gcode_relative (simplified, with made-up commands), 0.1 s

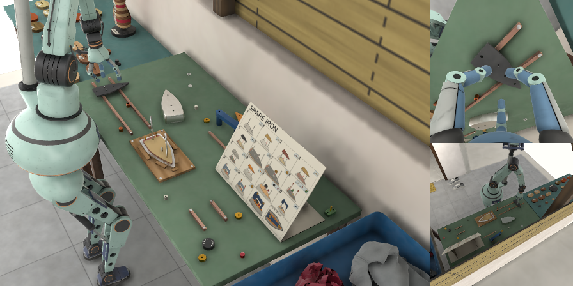R 213 262 73, 5 -4 -100, 97 25 4, 63, tips 0 -28 146, 15 9 147, -63 36 147. Base. Camera -342 -1620 1246, 40 67 -63, 86 -51 0

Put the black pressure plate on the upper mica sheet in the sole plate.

G91 G1 X1.4 Y1.7 Z-0.8 A0.6 B0.2 C-6.6 S63.2
